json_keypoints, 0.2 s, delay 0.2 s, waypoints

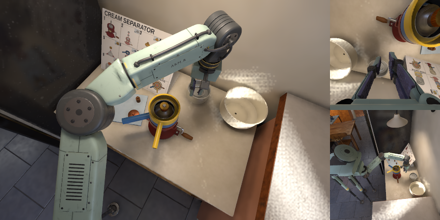R 819 47 211, -1 0 -100, -41 91 0, 20. Base. Camera 473 -26 690, 38 23 -90, 58 -81 4
{"arm": {"points": [820.5, 47.3, 331.3, 827.1, 29.0, 211.2, 810.9, 65.1, 211.4]}, "base": [0.0, 0.0, 0.000]}

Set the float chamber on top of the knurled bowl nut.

{"arm": {"points": [882.1, 80.2, 267.6, 897.2, 67.6, 147.5, 866.8, 93.0, 147.6]}, "base": [-0.6, -0.1, 0.000]}
